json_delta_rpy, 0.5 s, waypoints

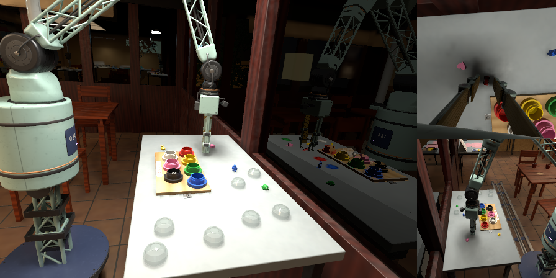R 726 -100 22, 0 0 -100, -20 -98 0, 44. Base. Camera 482 -1079 385, 24 92 -31, 97 -23 7

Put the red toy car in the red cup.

{"arm": {"position": {"x": 0.1, "y": 0.0, "z": -0.3}, "rotation": {"roll": -0.2, "pitch": -0.4, "yaw": 0.0}, "grip": 0.05}, "base": {"forward": 0.0, "left": -0.1, "turn_left": 0.0}}
